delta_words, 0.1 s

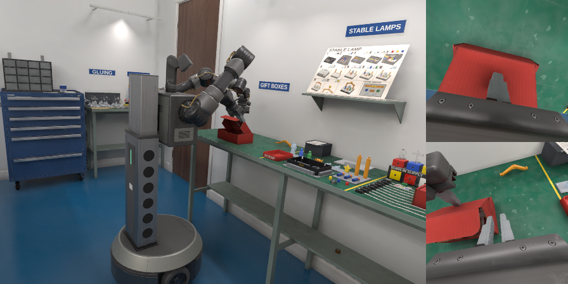R 204 248 1730, 59 68 43, 59 0 -80, 15. L 213 293 1894, 0 100 0, 59 0 -81, 0. Base. Camera 418, 2 23 97, 100 -7 0

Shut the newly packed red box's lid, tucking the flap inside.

R left 23 up 29 away 22 tipnear 1 tipleft 1 close 12 L left 1 away 1 tipaway 0 B500500500
